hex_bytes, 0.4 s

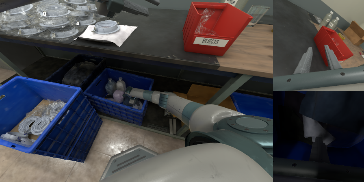R 22 878 546, 31 95 9, 34 -19 92, 0. L 47 68 434, 78 31 54, 58 -67 -46, 40. Camera 1105, 0 77 64, 100 0 0

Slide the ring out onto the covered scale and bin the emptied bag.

8268627F47C784081BF87800800800800800800B0D
